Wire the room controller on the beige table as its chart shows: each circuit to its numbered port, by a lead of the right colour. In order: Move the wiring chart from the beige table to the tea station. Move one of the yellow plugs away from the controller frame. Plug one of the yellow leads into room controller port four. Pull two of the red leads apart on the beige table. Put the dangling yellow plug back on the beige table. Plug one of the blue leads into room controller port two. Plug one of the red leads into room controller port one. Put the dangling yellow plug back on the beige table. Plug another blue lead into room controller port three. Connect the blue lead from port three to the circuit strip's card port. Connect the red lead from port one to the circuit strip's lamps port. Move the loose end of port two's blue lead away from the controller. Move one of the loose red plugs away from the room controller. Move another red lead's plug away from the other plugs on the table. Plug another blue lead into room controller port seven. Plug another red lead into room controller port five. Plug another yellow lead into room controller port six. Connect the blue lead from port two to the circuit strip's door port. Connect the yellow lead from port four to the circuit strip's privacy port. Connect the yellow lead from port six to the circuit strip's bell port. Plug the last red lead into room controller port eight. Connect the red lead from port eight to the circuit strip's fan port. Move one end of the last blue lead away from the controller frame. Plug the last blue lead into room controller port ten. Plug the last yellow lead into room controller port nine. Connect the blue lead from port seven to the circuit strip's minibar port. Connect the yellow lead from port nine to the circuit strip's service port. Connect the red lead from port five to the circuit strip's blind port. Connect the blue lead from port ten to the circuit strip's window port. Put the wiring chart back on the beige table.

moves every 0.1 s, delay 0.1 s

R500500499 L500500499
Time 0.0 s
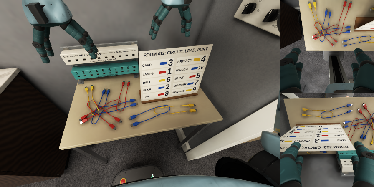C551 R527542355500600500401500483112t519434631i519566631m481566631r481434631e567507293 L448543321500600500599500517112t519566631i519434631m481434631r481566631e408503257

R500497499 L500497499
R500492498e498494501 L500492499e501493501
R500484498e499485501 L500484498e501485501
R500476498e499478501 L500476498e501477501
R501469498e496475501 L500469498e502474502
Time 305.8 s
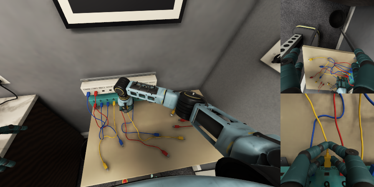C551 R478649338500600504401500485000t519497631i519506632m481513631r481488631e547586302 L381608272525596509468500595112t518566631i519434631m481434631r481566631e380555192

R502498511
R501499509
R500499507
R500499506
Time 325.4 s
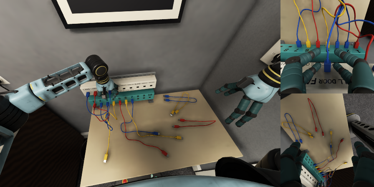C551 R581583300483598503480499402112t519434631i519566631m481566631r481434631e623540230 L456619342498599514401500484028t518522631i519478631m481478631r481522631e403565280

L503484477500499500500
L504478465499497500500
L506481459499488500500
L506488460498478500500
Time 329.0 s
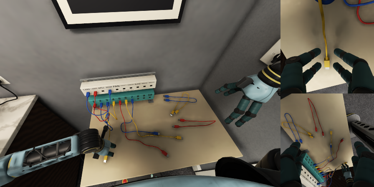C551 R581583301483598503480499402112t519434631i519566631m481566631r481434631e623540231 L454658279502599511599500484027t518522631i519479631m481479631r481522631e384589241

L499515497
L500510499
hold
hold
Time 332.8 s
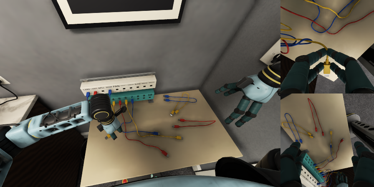C551 R581583301483598503480500402112t519434631i519566631m481566631r481434631e623540231 L469629296501600500559499420000t518504631i519494631m481487631r481512630e397583268

L515480514501541500500e513484521
L514480513500541500500
L513480514500541500500
L512482515500541500500t500473481
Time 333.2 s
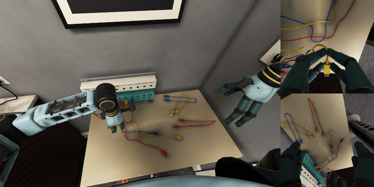C551 R581583301483598503480499402112t519434631i519566631m481566631r481434631e623540230 L474622301501600499514499401000t518504631i519494631m481487631r481512630e402577275

L510484518501541500500
L508487521501541501500
L505489523501541501500
L504490524501541501500
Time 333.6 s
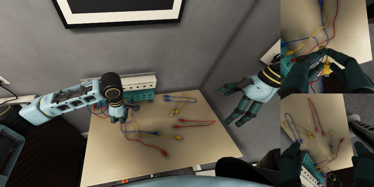C551 R580583301483598503480499402112t519434631i519566631m481566631r481434631e623540230 L477617308499600499466499406000t518504631i519494631m481487631r481512630e407573280

L503490525502541501500
L502490525502541501500
L502490525502541501500
L501491526502540500500
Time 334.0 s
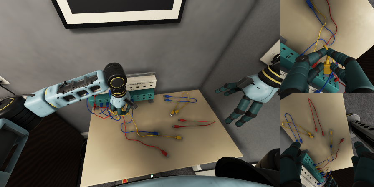C551 R580583300483598503480499402112t519434631i519566631m481566631r481434631e623540230 L478614317498600501425499434000t518504631i519494631m481487631r481512630e411569283

L501496527502540500500
L499503528502539500500
L498511531502533500500
L496515533502524500500e512497506
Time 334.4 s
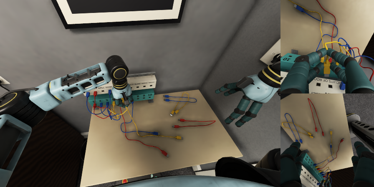C551 R580583300483598503480499402112t519434631i519566631m481566631r481434631e623540230 L479614327499600502404500473000t518504631i519494631m481487631r481512630e414567285

L495514531502513500500
L496510525502506500500
L497506515
hold
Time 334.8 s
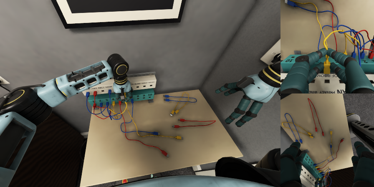C551 R580583300483598503480499402112t519434631i519566631m481566631r481434631e623540230 L477618337499600503401500485000t518504631i519494631m481487631r481512630e418566287

hold
hold
L498500503503498500500
L497501507504497500500
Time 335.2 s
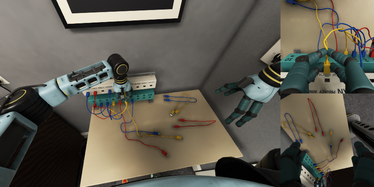C551 R580583300483598503480499402112t519434631i519566631m481566631r481434631e623540230 L477619338499600505401500485000t518504631i519494631m481487631r481512630e418566287

L497500509
L497500508502499501500
L498499506
L498500505
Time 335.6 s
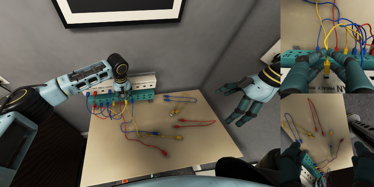C551 R580583300483598503480499402112t519434631i519566631m481566631r481434631e623540230 L477619341498600508401500483000t518504631i519494631m481487631r481512630e419566287

L499499505
L499499504
hold
hold
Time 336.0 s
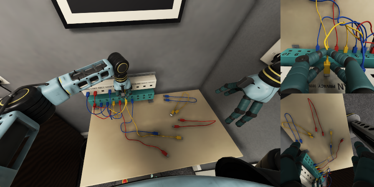C551 R580583300483598503480499402112t519434631i519566631m481566631r481434631e623540231 L476619343498600507401499483000t518503631i519494631m481487631r481512630e420566288

hold
L498500504
L497500507
L497499511
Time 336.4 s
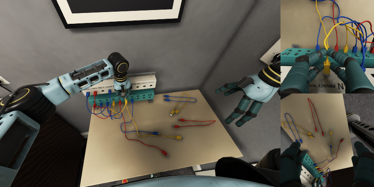C551 R580583301483598503480499402112t519434631i519566631m481566631r481434631e623540231 L476619344498600507401499483000t518503631i519494631m481487631r481512630e420566288

L497499512
L497500512
hold
L498500503
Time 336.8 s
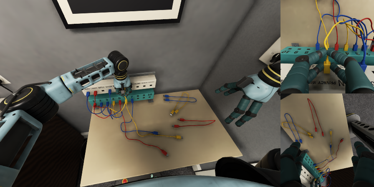C551 R580583301483598503480500402112t519434631i519566631m481566631r481434631e623540232 L476619346498600507401499483000t518503631i519494631m481487631r481512630e422565290

L498500500
L498501499
hold
hold
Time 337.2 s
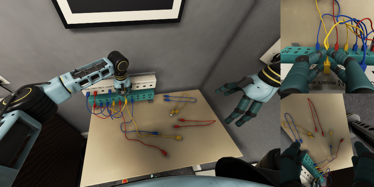C551 R580583301483598503480499402112t519434631i519566631m481566631r481434631e623540231 L476619345498600508401500483000t518503631i519494631m481487631r481512630e421565288

hold
L499499499
hold
hold
hold
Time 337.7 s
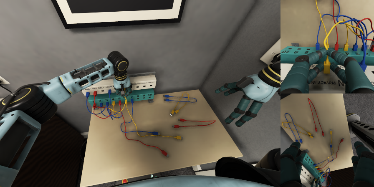C551 R580583301483598503480499402112t519434631i519566631m481566631r481434631e623540231 L476619345498600508401500483000t518503631i519494631m481487631r481512630e421565288

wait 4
R498500498500501500500i500499500m500499500r500501500
R497504497500506499500t500513500i500488500m500488500r500512500 Lt500478485i500534474m500534478r500467478
R495510496500514499500m500488500 L499500500t500494494i500515489m500518491r500483491
R493518498499524498500t500512500i500489500m500489500r500511500 L499499500t500512499i500492498m500498499r500503499
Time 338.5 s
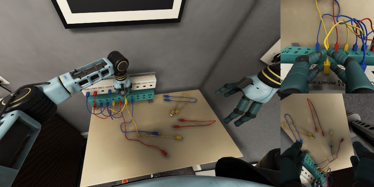C551 R580585300483599504473499404097t519445631i519557632m481557631r481443632e622539230 L476619345498600508401499483000t519504630i519494631m481487631r481513630e421565288

R492524501499532498500t500512500i500490500m500489500r500511500 L499498499t500517501i500485500m500492500r500509501
R493528507499537498500t500512500i500489500m500489500r500511500 L499495496t500518501i500482501m500491500r500510501
R494529511499539498500t500512500i500489500m500489500r500511500 L500491489t500510501i500488502m500492501
R494528514499540498500t500512500i500490500m500489500r500511500 L502484477t500502500i500496500m500497500r500503500
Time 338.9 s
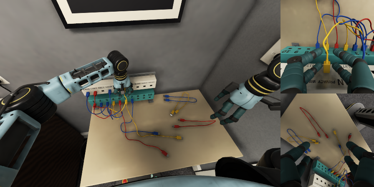C551 R578594302488599508437499422071t519459631i519545632m481545631r481455632e622537231 L476617344498600508401500483029t519523631i519478631m481478631r481522631e420565288

R491528514499540498500t500512500i500489500m500489500r500511500 L501479465500501500500
R487529512499540499500t500512500i500489500m500489500r500511500 L490479458500506500500i500501500m500501500r500499500
R484529510499540499500t500512500i500489500m500488500r500511500 L476484457501511500500
R480529508499540499500t500505500i500488500m500488500r500512500 L460491459501516500500
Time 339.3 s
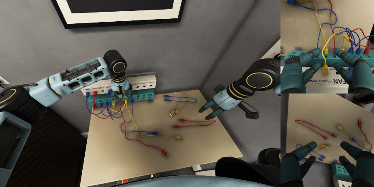C551 R574604307494599510408499460043t519474631i519533632m481532632r481467632e623539241 L474611332499600510401500489027t519522631i519478631m481478631r481522631e410564284

R478529505498540499500t500502500m500492500r500508500 L451496461502520500500
R476529501498540499500t500509498i500488497m500488497r500512497 L446498462502522500500
R475530498498540500500t500503499i500495499m500496499r500505499 L444499463502523500500e448495453
R475530494498541500500t500507498i500488497m500488497r500512497 L444499463501523500500e451493447
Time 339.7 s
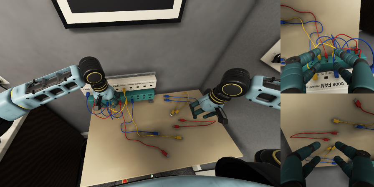C551 R567615308500600508400499507024t519481630i519521630m481521630r481479630e624548254 L457610319502599513401500513027t519522631i519478631m481478631r481522631e392564271

R476530491498541500500t500497501i500500501m500501501r500499501 L444499463501523500500e454489441
R477530488498541501500r500498501 L444499463502523500500e460491435
R479530486498541501500 L443499463502523500500e465488429
R481529483498541502500 L443498463502523500500
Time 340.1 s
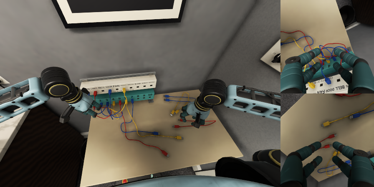C551 R560626305503600504415500553026t519479631i519520631m481521631r481480631e622558263 L438609307507599515408500540027t519522631i519478631m481478631r481522631e377561249

R483530482499540502500 L443499464502523499500
R485530481499540502500 L444499464502523499500
R486530482499541502500 L444499465502523499500
R488530485499541502500 L444498465502523499500
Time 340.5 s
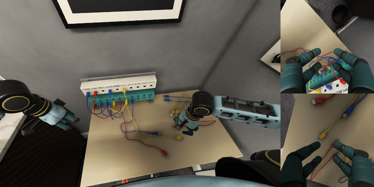C551 R554636300502600501450500587027t519478631i519521631m481521631r481479631e620565267 L419609295512598515423500563027t519522631i519478631m481478631r481522631e372554222

R489530488499540502500 L444498465502523499500
R491532494500536502500 L444498466502523498500
R492533498500531502500 L445499465501523498500e514489454
R495530500500521502500e495513504 L444499466501524498500
